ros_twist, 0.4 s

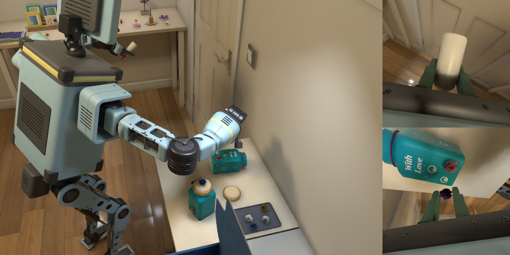R 408 -477 135, 2 34 -94, -100 9 1, 24. L 567 339 190, 79 -15 -59, -19 -98 -1, 35. Base. Camera -420 -1134 1139, 54 53 -65, 71 -70 1

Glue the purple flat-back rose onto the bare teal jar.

right_twist: {linear: {x: 0.004, y: 0.006, z: -0.077}, angular: {x: 0.00, y: 0.00, z: 0.00}}
right_gripper: {position: 0.021}
left_twist: {linear: {x: 0.000, y: 0.000, z: 0.000}, angular: {x: 0.00, y: 0.00, z: 0.00}}
left_gripper: {position: 0.033}
cmd_vel: {linear: {x: 0.000, y: 0.000}, angular: {z: 0.000}}
